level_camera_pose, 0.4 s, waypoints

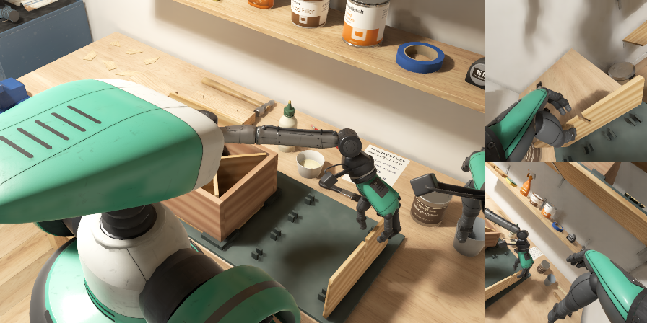R 337 548 534, 9 94 32, 31 -33 89, 96, tips 15 -12 123, 21 106 124, 4 106 125, -13 107 122, -28 104 102. L 296 885 766, 0 100 0, -76 0 65, 33, tips 15 -23 125, 24 -71 125, 6 -71 126, -10 -40 66, -21 -39 59. Base. Camera 1062, 0 66 75, 100 0 0
R584637383509594532531467589096t500500500i500500500m500500500r500500500l500500500 L574721441500600500424500565033t500500500i500500500m500500500r500500500l500500500 B500500500

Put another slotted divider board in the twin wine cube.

R584637384 L574729441500600500424500565018t500492500i500508500m500509500
